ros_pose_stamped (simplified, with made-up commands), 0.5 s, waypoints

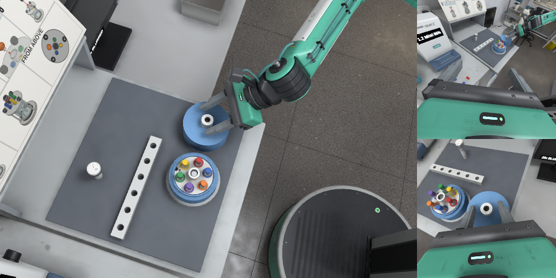R 646 -118 78, 67 29 -68, 40 -92 0, 52. L 560 427 268, 43 -80 -43, -88 -47 0, 110. Camera 629 253 909, 1 -36 -93, -97 -21 7
right_pose: {position: {x: 0.6458, y: -0.1181, z: 0.0782}, orientation: {x: -0.897, y: -0.187, z: -0.393, w: 0.082}}
right_gripper: {position: 0.0523}
left_pose: {position: {x: 0.5603, y: 0.4268, z: 0.2683}, orientation: {x: 0.726, y: -0.433, z: 0.458, w: 0.275}}
left_gripper: {position: 0.1100}

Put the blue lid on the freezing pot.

right_pose: {position: {x: 0.6466, y: -0.1167, z: 0.0719}, orientation: {x: -0.897, y: -0.187, z: -0.393, w: 0.082}}
right_gripper: {position: 0.0213}
left_pose: {position: {x: 0.5604, y: 0.4273, z: 0.2681}, orientation: {x: 0.726, y: -0.434, z: 0.458, w: 0.275}}
